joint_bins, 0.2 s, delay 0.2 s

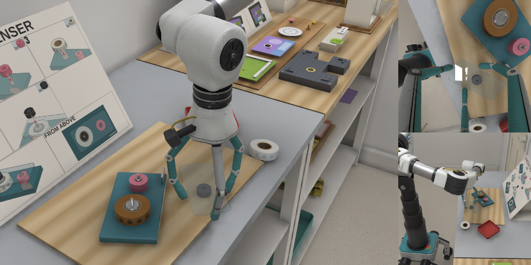R joints 82 23 -106 100 -101 73 -59, 414 13 28, 0 0 -100, 75 -66 0, 75, tips 0 -39 199, 40 23 200, -39 23 200. Torso joints 423. Camera 73 537 592, 47 -68 -56, -81 -58 2

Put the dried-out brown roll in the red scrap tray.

134 119 136 117 139 137 138 132 128 120 128 132 130 128 124 130 128 128
